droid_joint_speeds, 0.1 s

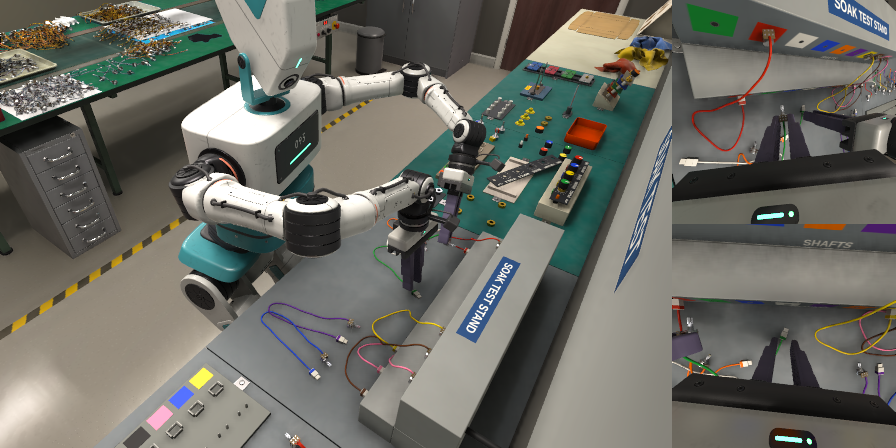R joints 106 17 -109 98 96 -75 95, 464 -50 41, 12 -4 -99, -30 -95 0, 24. L joints 95 44 -96 96 116 -58 37, 504 71 93, 6 -58 -81, -15 -81 57, 14. Torso joints 271. Base. Camera 581 -780 820, -30 70 -65, 91 41 2

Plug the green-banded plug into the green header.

[-0.05, -0.08, -0.02, -0.13, 0.02, -0.05, 0.51, 0.81, 0.00, 0.00, 0.00, 0.00, 0.00, 0.00, 0.00, 1.00, 0.000, 0.000, 0.000, 0.00]
